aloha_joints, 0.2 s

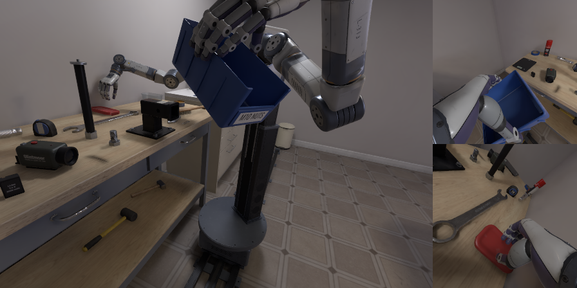R joints 43 39 10 55 -123 90 108, 610 -524 970, 9 -4 -99, 69 72 3, 30, tips 15 24 125, 21 71 126, 4 68 126, -13 75 122, -29 74 110. L joints 25 61 31 100 78 -101 25, 468 490 1241, 16 -46 -87, -98 -21 -7, 96, tips 16 20 120, 21 -112 120, 4 -110 124, -12 -110 120, -27 -101 104. Torso joints 771. Base. Camera 669 812 1229, -48 -79 -39, -87 49 8
[0.439, 1.056, 0.533, 1.754, 1.368, -1.754, 0.430, 1.00, 0.016, 0.020, 0.120, 0.021, -0.112, 0.120, 0.004, -0.110, 0.124, -0.012, -0.110, 0.120, -0.027, -0.101, 0.104, 0.742, 0.682, 0.167, 0.953, -2.143, 1.564, 1.879, 0.31, 0.015, 0.024, 0.125, 0.021, 0.071, 0.126, 0.004, 0.068, 0.126, -0.013, 0.075, 0.122, -0.029, 0.074, 0.110, 0.771, 0.000, 0.000, 0.000]

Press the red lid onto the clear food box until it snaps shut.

[0.440, 1.057, 0.532, 1.754, 1.369, -1.755, 0.431, 1.00, 0.011, -0.001, 0.123, 0.020, -0.089, 0.126, 0.006, -0.093, 0.126, -0.011, -0.096, 0.124, -0.027, -0.101, 0.104, 0.818, 0.646, 0.147, 0.809, -2.175, 1.447, 1.892, 0.98, 0.016, -0.012, 0.123, 0.021, 0.108, 0.123, 0.004, 0.108, 0.124, -0.013, 0.106, 0.121, -0.029, 0.106, 0.101, 0.771, 0.000, 0.000, 0.000]
